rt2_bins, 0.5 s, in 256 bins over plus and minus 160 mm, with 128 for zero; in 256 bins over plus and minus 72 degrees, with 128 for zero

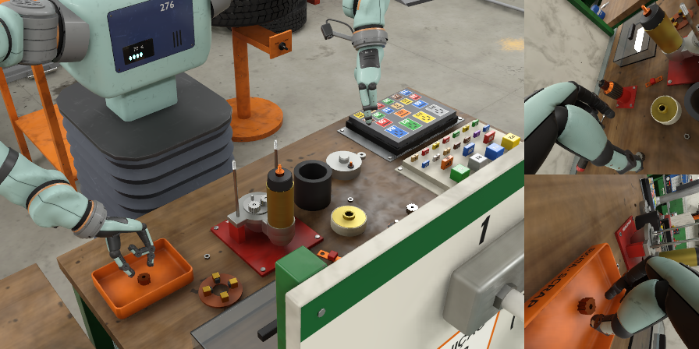R 395 -246 41, 42 0 -91, 0 100 0, 14, tips 12 21 105, 13 58 105, 5 37 61. L 473 223 207, 6 7 -100, -76 65 0, 37, tips 13 -3 106, 12 -70 106, 5 -36 63. Base. Camera 1133 -520 795, -64 48 -60, 62 79 -3

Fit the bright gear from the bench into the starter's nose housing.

0 134 132 166 128 134 116 209 128 128 128 128 128 128 128 128 128 155 139 83 137 121 125 195 128 120 128 128 132 128 128 128 128 128 128 128
